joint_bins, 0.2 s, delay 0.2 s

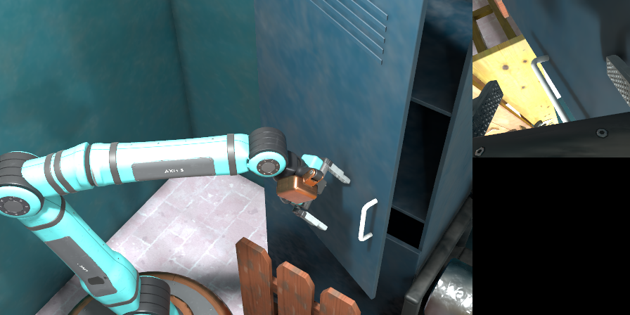R joints 52 -22 111 -4 52 41, 361 -407 1091, 35 -54 -77, 93 8 36, 110. Camera -470 -852 2347, 49 43 -76, 59 -80 -7

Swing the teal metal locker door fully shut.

125 137 121 137 124 113 255
